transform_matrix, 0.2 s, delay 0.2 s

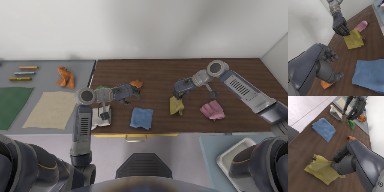R 446 -193 912, 0 0 -100, 4 100 0, 0, tips 16 36 124, 21 48 125, 5 46 125, -12 47 122, -28 49 109. L 415 56 941, 18 -34 -92, -43 82 -39, 42, tips 15 -18 124, 21 -76 125, 4 -75 125, -12 -76 122, -27 -78 109. Base. Head 0 57. Camera 103 -1 1469, 54 0 -84, 0 -100 0
right matrix: -0.999 0.041 0.000 0.446 0.041 0.999 -0.001 -0.193 0.000 -0.001 -1.000 0.912; gripper: 0.000; thumb: 0.016 0.036 0.124; index: 0.021 0.048 0.125; middle: 0.005 0.046 0.125; ring: -0.012 0.047 0.122; little: -0.028 0.049 0.109
left matrix: -0.883 -0.433 0.180 0.415 -0.469 0.815 -0.341 0.056 0.001 -0.385 -0.923 0.941; gripper: 0.042; thumb: 0.015 -0.018 0.124; index: 0.021 -0.076 0.125; middle: 0.004 -0.075 0.125; ring: -0.012 -0.076 0.122; little: -0.027 -0.078 0.109
base: 0.000 0.000 0.000
head: -0.001 1.001

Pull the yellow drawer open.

right matrix: -0.996 0.089 -0.001 0.448 0.089 0.996 0.008 -0.193 0.002 0.008 -1.000 0.934; thumb: 0.020 0.073 0.104; index: 0.018 0.027 0.114; middle: 0.005 0.036 0.119; little: -0.028 0.050 0.109
left index: 0.021 -0.077 0.125; ring: -0.012 -0.076 0.121; little: -0.027 -0.078 0.110
